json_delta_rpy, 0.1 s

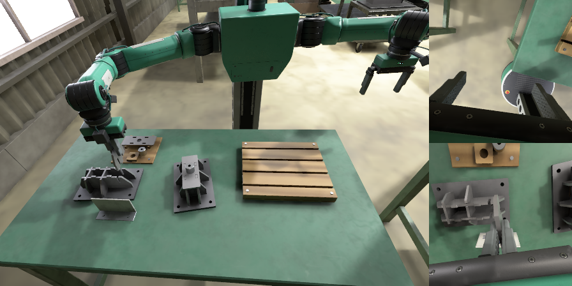R 620 -533 990, -1 0 -100, -6 100 0, 6. L 450 384 1049, -1 0 -100, 0 -100 0, 110. Base. Camera 1129 -200 1476, -73 -2 -68, 3 100 -6

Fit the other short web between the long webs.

{"right": {"position": {"x": 0.5, "y": -4.9, "z": -11.1}, "rotation": {"roll": 0.3, "pitch": -0.1, "yaw": -1.2}, "grip": 0.00}}
